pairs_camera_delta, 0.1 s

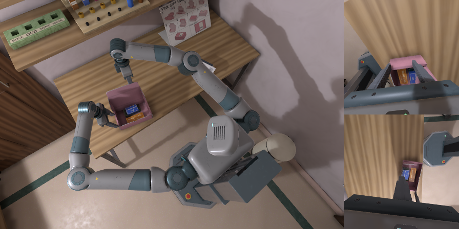R -239 -189 1062, -1 39 92, 39 85 -35, 0. L -370 38 1197, 24 27 93, -40 -85 35, 76. Base. Camera 1205, 1 -38 -92

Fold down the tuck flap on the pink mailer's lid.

R: position x=-4 y=+0 z=+2 rotation rx=+0.4 ry=-0.3 rz=+0.1 grip=+1 | L: position x=+0 y=+4 z=+10 rotation rx=-0.3 ry=-0.7 rz=+0.6 grip=+1 | base forward=+0 left=+0 turn_left=+0.0
